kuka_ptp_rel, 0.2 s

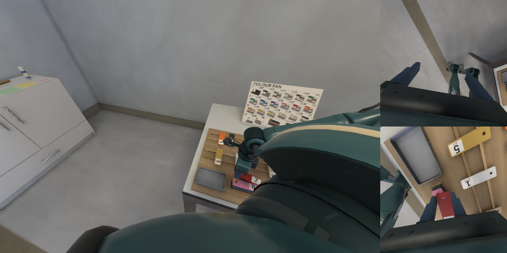R joints 73 102 -111 136 -117 62 14, 214 -382 102, 0 -1 -100, 44 -90 0, 34. L joints 140 64 -123 105 113 -98 36, 405 339 400, 0 0 -100, 0 -100 0, 110. Torso joints 341. Base. Head -35 41. Camera 99 -48 612, 62 -43 -66, -57 -82 0

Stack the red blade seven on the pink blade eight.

R: PTP_REL {A1 -1.78, A2 2.94, A3 -0.75, A4 2.79, A5 -2.64, A6 -0.93, A7 -6.82}
R: GRIP(29.3)
L: PTP_REL {A1 0.03, A2 -0.12, A3 0.04, A4 -0.18, A5 0.10, A6 -0.10, A7 -0.06}
SET_torso({t1 -1.1})
